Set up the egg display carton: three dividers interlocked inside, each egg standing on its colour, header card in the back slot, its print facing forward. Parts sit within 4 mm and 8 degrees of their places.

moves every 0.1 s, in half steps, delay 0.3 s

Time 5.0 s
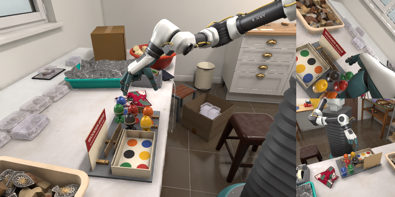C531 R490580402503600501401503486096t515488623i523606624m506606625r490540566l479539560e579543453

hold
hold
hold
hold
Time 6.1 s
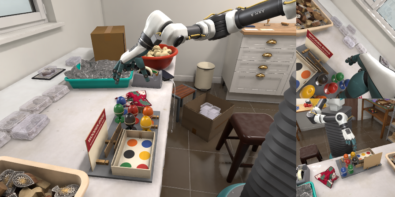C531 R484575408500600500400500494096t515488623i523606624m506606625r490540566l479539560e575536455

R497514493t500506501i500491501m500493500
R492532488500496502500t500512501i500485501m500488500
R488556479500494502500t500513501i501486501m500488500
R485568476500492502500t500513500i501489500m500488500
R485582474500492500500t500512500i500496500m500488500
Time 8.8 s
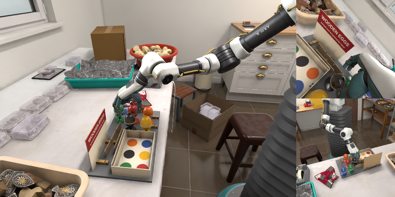C531 R479609402500600500401500486058t515510624i524583626m506584625r490540566l478539560e580563431

R502514498
hold
R502498498
hold
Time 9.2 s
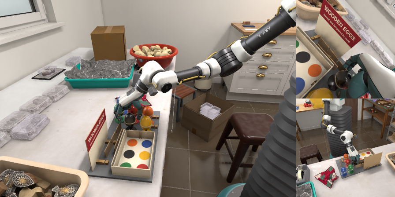C531 R479617402500600500401500486058t515510624i524583626m506584625r490540566l478539560e581566428

hold
Rt500505500i500495500m500495500
hold
Rt500505500m500495500
Rt500504500i500495500m500495500
Rt500504500i500495500m500495500
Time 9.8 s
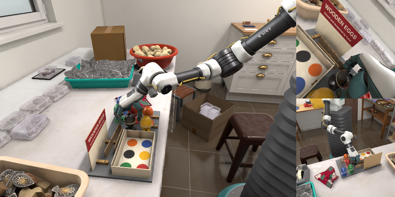C531 R479618402499600500401499486057t515511624i524582626m506583625r490540566l478539560e581566427

Rt500504500i500494500m500495500
Rt500499500i500494500m501500500
Rt500501500i500499500m500499500
Rt500507499i500498499m500497499r500500499l501500499
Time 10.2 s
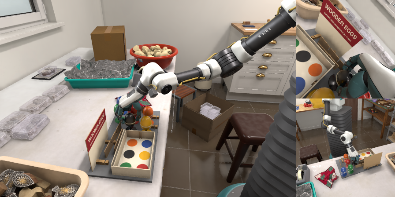C531 R479618402499600500401499486045t515516625i524576626m506576625r490540566l478539560e581566427

Rt501513498i500497499m500494499r500500497l501500497
Rt501514498i499494499
Rm500494498r500500497l501500497
R506488501t500513498i499493499m500492498r500500497l501500497
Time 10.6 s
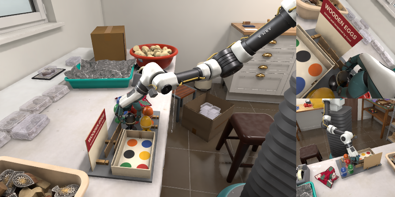C531 R479618402499600500401499486043t515516625i524573626m506575625r490540566l479539560e581566427

R512474503r500500497
R520470504r500500497l500500498
R529480508r500500497l500500498
R529492508
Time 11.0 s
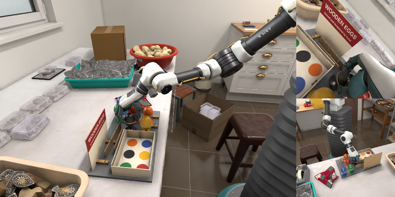C531 R479618403500600500401500486040t516518624i524572625m506575625r490540562l479539556e581566427

Rr500501498l500501498
hold
hold
R500496498500500498500r499501499l500501499
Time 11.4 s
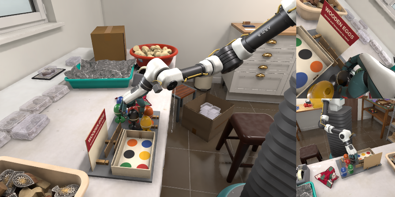C531 R483615404499600500401499486040t515518624i524572625m506575625r491540559l479539553e584564434

hold
R502498498
R503502497r500501499l500501499
R501504494502500498500
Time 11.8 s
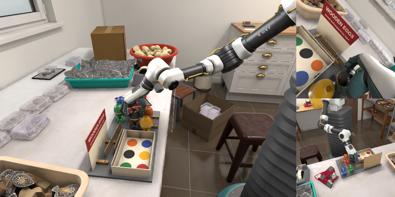C531 R484615404500600500401500486040t515518624i524572625m506575625r490541558l479540552e584564435

R501506494
R501506496
R502508498
R502506498
